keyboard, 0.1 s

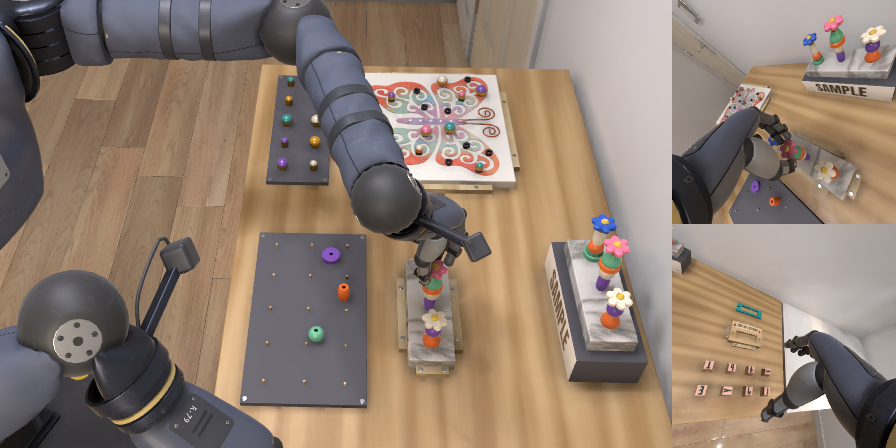R -78 647 299, 0 100 0, 91 0 -41, 96, tips 15 -12 123, 21 106 124, 4 106 125, -13 107 122, -28 104 102. L 130 787 663, 1 100 -1, -59 0 -81, 29, tips 15 -25 125, 24 -69 125, 6 -68 125, -10 -40 66, -22 -39 59. Camera 890, 0 73 68, 100 0 0

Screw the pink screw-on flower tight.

L> x4 thumb 0 2 0 index 0 2 1 middle 0 2 0
